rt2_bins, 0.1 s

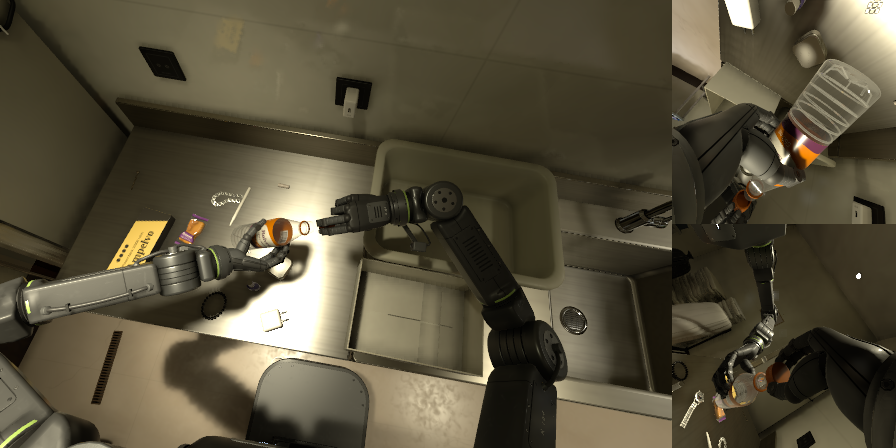R 474 25 1109, 0 76 -64, -49 56 66, 23, tips 13 20 104, 20 55 105, 5 55 105, -8 36 47, -18 36 43. L 471 147 1010, 91 -41 -10, 34 60 72, 51, tips 12 -6 104, 18 -70 105, 3 -71 105, -10 -71 102, -24 -67 92. Base. Camera 250 -1 1666, 38 2 -92, 16 -99 5

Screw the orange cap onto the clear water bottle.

0 128 128 128 128 128 128 228 128 128 128 128 128 128 128 128 128 128 128 128 128 128 128 128 128 128 128 128 128 139 128 128 128 128 128 128 128 128 128 128 128 128 128 128 128 128 128 128
